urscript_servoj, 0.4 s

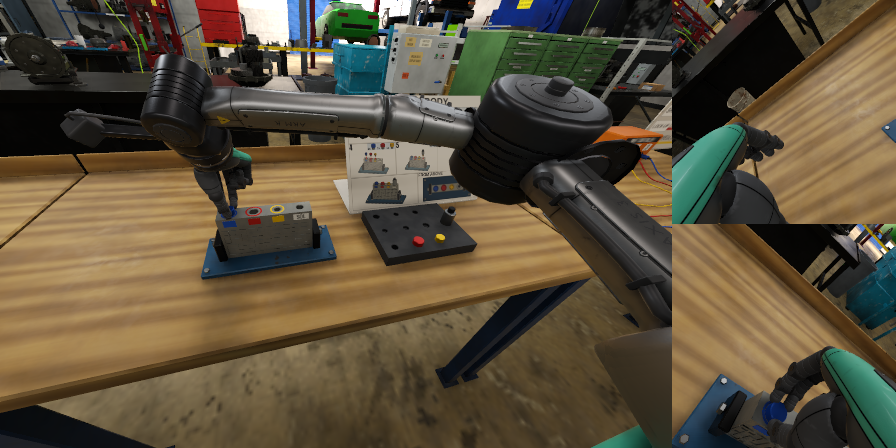R joints 116 12 -92 89 -112 84 -101, 562 68 128, 0 -1 -100, 100 -1 0, 14, tips 14 32 124, 25 60 125, 6 61 125, -10 43 56, -22 42 51. L joints 116 70 -61 109 85 -99 36, 482 303 299, 0 0 -100, -100 0 0, 96, tips 15 12 123, 21 -106 124, 4 -106 125, -13 -107 122, -28 -104 102. Torso joints 180. Base. Head -15 28. Camera 180 -23 384, 74 -23 -64, -25 -97 5
servoj([2.0254, 0.2163, -1.6137, 1.5527, -1.9628, 1.4594, -1.7669]) # right
rq_move(219) # right
set_thumb([0.014, 0.032, 0.124]) # right
set_index([0.025, 0.060, 0.125]) # right
set_middle([0.006, 0.061, 0.125]) # right
set_ring([-0.010, 0.043, 0.056]) # right
set_little([-0.022, 0.042, 0.051]) # right
servoj([2.0283, 1.2221, -1.0685, 1.8974, 1.4861, -1.7347, 0.6354]) # left
rq_move(0) # left
set_thumb([0.015, 0.012, 0.123]) # left
set_index([0.021, -0.106, 0.124]) # left
set_middle([0.004, -0.106, 0.125]) # left
set_ring([-0.013, -0.107, 0.122]) # left
set_little([-0.028, -0.104, 0.102]) # left
set_torso([0.180])
set_base([0.000, 0.000, 0.0000])
set_head([-0.2622, 0.4888])

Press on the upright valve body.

servoj([2.0298, 0.2149, -1.6089, 1.5502, -1.9601, 1.4629, -1.7690]) # right
rq_move(214) # right
set_thumb([0.014, 0.031, 0.124]) # right
set_index([0.024, 0.062, 0.125]) # right
set_middle([0.006, 0.062, 0.125]) # right
set_ring([-0.010, 0.043, 0.055]) # right
set_little([-0.021, 0.041, 0.052]) # right
servoj([2.0267, 1.2236, -1.0692, 1.8990, 1.4860, -1.7329, 0.6355]) # left
set_base([0.000, 0.000, -0.0005])
